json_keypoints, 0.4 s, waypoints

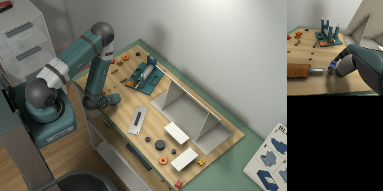R 398 127 43, 15 47 -87, 95 -31 0, 10, tips 15 29 124, 15 65 125, 6 44 71. Base. Camera -35 -896 1467, 32 53 -78, 84 -55 -2
{"arm": {"points": [380.4, 71.3, 147.2, 383.8, 131.8, 42.6, 412.8, 122.5, 42.6], "thumb": [15.4, 28.7, 124.3], "index": [15.0, 64.6, 125.2], "middle": [6.3, 43.6, 70.5]}, "base": [0.0, 0.0, 0.000]}

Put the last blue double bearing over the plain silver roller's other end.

{"arm": {"points": [360.1, 53.1, 128.5, 386.5, 132.3, 41.3, 410.1, 120.0, 41.3], "thumb": [14.8, 31.6, 123.3], "index": [15.0, 62.2, 124.6], "middle": [6.1, 43.3, 70.8]}}
